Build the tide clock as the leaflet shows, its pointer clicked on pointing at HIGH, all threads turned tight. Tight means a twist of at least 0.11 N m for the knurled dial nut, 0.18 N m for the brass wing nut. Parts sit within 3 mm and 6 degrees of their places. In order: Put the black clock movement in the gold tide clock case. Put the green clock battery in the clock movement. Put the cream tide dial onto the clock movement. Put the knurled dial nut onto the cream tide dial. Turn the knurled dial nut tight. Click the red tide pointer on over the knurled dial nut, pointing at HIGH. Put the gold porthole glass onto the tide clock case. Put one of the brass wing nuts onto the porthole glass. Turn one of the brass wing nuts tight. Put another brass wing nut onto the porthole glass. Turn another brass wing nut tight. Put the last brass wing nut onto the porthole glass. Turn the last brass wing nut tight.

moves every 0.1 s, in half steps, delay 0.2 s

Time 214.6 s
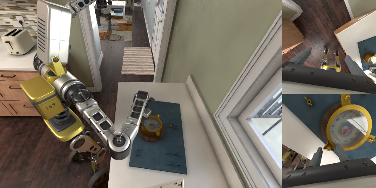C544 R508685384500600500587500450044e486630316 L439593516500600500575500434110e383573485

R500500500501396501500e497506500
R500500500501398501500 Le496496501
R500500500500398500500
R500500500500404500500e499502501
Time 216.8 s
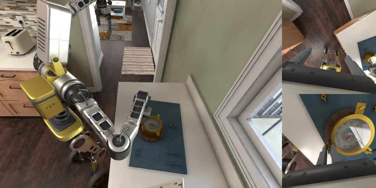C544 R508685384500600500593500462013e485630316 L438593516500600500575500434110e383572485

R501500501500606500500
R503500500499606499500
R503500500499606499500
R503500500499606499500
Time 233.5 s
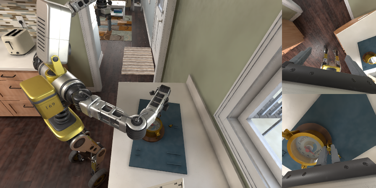C544 R539685398500600500564500577014e502627336 L438593516500600500575500434110e382572485

R500502500500606500500e500494500 Le500502500
R500502500500606500500
R500502500500606500500
R499502499500606500500
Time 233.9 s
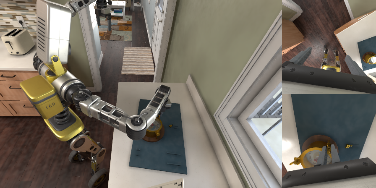C544 R539685398500600500600500509014e502627336 L438593516500600500575500434110e382572485

R499502499500606500500
R500502500500606500500
R499502501500606500500
R499502501500606500500
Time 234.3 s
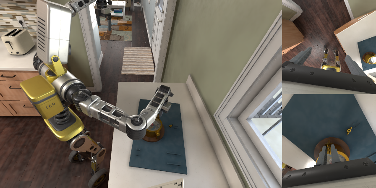C544 R539685398500600500577500436014e502627336 L439593516500600500575500434110e383572485

R499502501500606500500
R499502501500606500500e500494500 Le500502500
R499502501500606500500
R499502501501606501500
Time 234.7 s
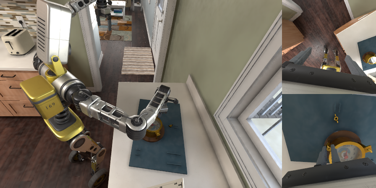C544 R539685398500600500510500400014e502628336 L439593516500600500575500434110e383572485

R499502501501606501500
R499502501500606500500
R499502501500606500500
R499502501501604501500
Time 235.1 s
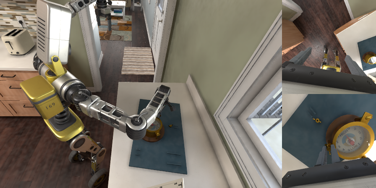C544 R539685398500600500437500423014e502627336 L439593516500600500575500434110e383572485

R499502501501604501500
R500502500500598500500
R500502500500564500500
R499502501500522500530
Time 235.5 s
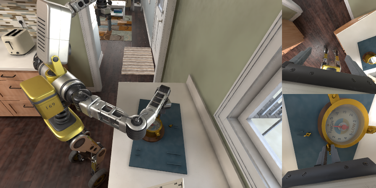C544 R539685398500600500401500489014e502627336 L439593516500600500575500434110e383572485

R499502501500492500500
R500500500500472500500
R500498500501440501500e500492500 Le500502500
R500498500501410501500
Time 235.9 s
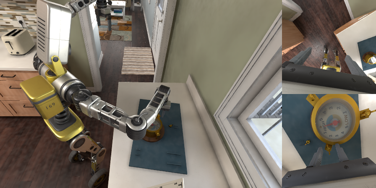C544 R538685398500600500401500514044e502628336 L439593516500600500575500434110e383572485

R501498501500394500500
R500500500500392500500
R501500499500392500500
R501500499500392500500
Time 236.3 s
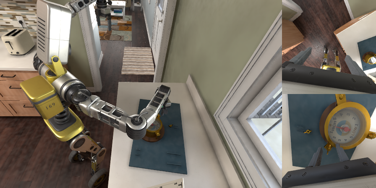C544 R538685398500600500410500457044e502627336 L438593516500600500575500434110e383572485

R500498500501392499500
R500498500501392499500
R500498500500392500500
R500498500500392500500
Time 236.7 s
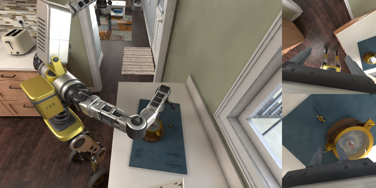C544 R539685398500600500468500405044e502627336 L439593516500600500575500434110e383572485

R500500500500392500500
R500500500500392500500e499496501
R500500500500392500500
R500500500500392500500
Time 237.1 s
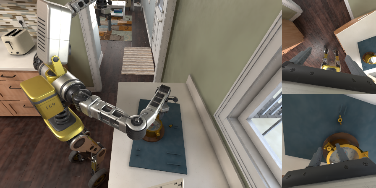C544 R539685398500600500545500411044e502628336 L439593516500600500575500434110e383572485

R500500500500392500500
R500498500500392500500
R500500500500392500500
R500500500500392500500
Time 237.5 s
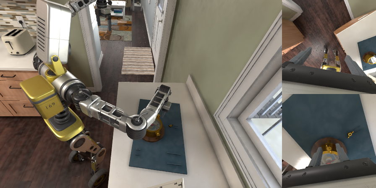C544 R539685398500600500595500470044e502627336 L439593516500600500575500434110e382572485

R500500500501392501500e500494500 Le500502500
R500500500501392501500
R500500500500392500500
R499502499500392500500
